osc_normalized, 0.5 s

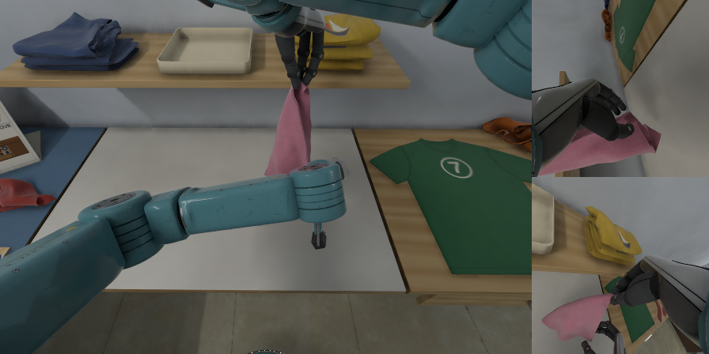R 543 -59 393, 10 -10 -99, 70 -70 14, 0, tips 12 37 126, 19 52 126, 4 52 127. L 483 -101 191, 58 33 -74, -50 87 -1, 30, tips 15 -24 124, 21 -69 125, 4 -69 125. Base. Head 0 50. Camera 130 0 606, 65 0 -76, 0 -100 0

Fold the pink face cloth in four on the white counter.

[0.000, 0.000, 0.000, 0.000, 0.000, 0.000, 1.00, 0.000, 0.000, 0.000, 0.000, 0.000, 0.000, 0.000, 0.000, 0.000, 0.000, 0.000, 0.000, 0.000, 0.000, 0.000, 0.69, 0.001, -0.027, 0.000, 0.000, 0.062, 0.001, 0.000, 0.053, 0.000, 0.000, 0.000, 0.000, 0.000, 0.000]
